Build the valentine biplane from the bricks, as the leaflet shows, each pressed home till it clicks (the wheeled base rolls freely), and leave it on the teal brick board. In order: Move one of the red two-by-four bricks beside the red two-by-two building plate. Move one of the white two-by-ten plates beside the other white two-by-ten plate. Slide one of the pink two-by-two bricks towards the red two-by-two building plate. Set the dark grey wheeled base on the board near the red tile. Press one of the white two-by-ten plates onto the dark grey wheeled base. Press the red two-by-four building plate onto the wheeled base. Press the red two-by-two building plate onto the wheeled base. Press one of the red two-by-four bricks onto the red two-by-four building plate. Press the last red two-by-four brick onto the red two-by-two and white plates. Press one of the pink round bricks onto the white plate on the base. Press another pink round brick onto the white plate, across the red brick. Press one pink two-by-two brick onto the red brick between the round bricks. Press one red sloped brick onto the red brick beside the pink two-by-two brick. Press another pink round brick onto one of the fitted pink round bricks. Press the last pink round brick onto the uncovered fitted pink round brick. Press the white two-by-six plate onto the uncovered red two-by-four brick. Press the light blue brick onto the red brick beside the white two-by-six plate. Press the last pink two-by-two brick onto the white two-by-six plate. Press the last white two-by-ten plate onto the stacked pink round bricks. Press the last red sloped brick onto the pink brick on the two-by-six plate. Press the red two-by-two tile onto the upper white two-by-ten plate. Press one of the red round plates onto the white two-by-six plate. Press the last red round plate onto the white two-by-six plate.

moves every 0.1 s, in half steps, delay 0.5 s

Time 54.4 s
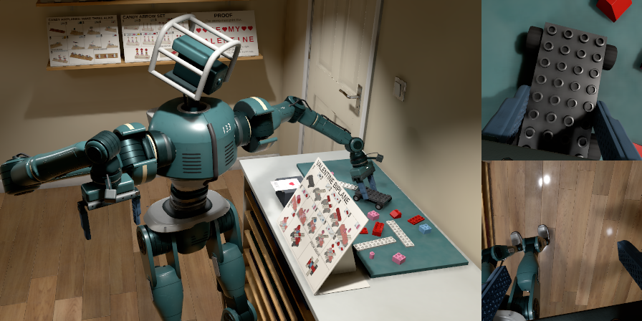C527 R426681511500600500415500448110e364661538 L635774706534589470435500424063e551687719

L498454477504504503500
L510452442504510505500
L519470415509520509500
L522492407515528513469
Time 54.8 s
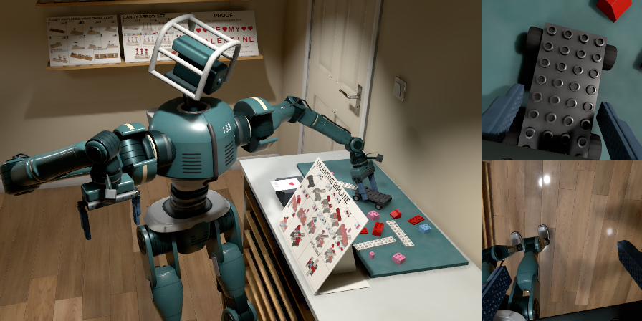C527 R426681511500600500415500448110e364661538 L635774706535589470435500424076e551686719

L524504402519532515500
L524506402519534515500
L525504401520536515500
L526506403521534512500
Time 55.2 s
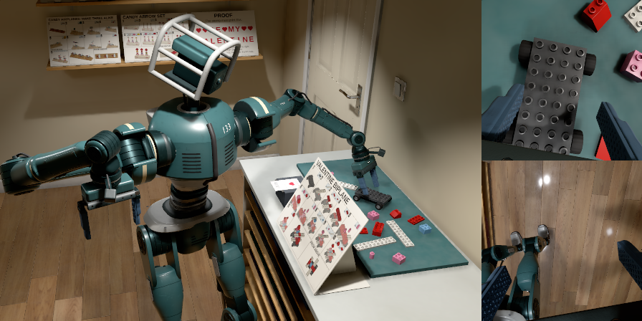C527 R425681511500600500415500448110e364661538 L635765701532590471433500426076e552679720

L525506406523534511500
L526506407522534509500
L524506413521532507500
L521508428519528507500
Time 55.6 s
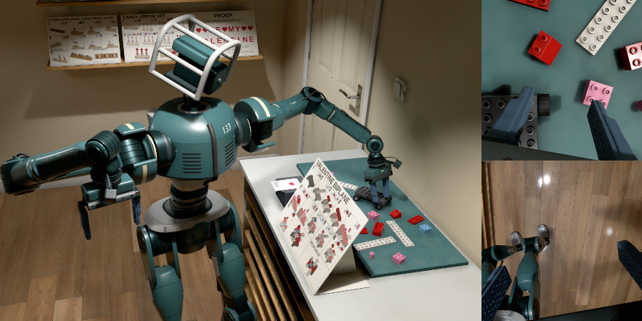C527 R426681511500600500415500448110e364661538 L640765681517596477418500443052e567675710

L515510448512518503500
L510512466507510501500
L506508486
hold
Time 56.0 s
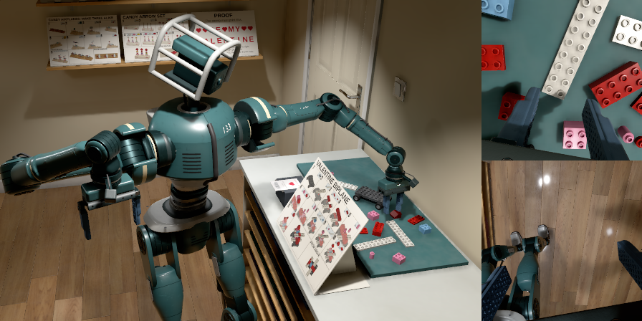C527 R426681511500600500415500448110e364661538 L645766661504599490406500465045e583675692

hold
hold
L501524497
L502546495
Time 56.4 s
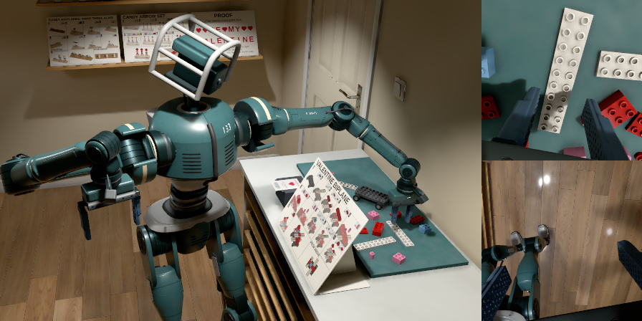C527 R426681511500600500415500448110e364661538 L648768649500600500402500479045e590676678

L503546496
L502530499
L500516500
L500508500
